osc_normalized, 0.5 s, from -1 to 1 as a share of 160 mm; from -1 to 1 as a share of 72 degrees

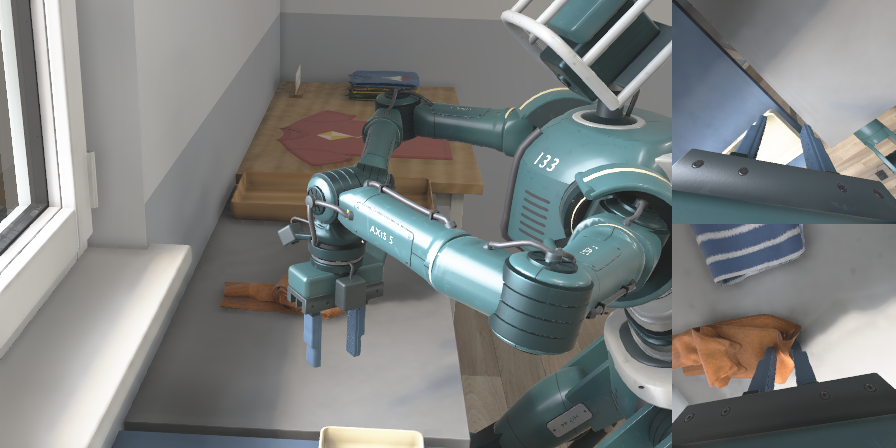R 408 -83 777, 18 -1 -98, -98 4 -18, 23. L 401 282 884, 0 0 -100, -83 -56 0, 48. Base. Camera 356 1307 1461, 4 -93 -37, -100 -6 3

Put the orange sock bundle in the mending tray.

[0.059, -0.001, 0.012, -0.006, -0.058, -0.001, 0.85, 0.000, 0.000, 0.000, 0.000, 0.000, 0.000, 0.14, 0.000, 0.000, 0.000]
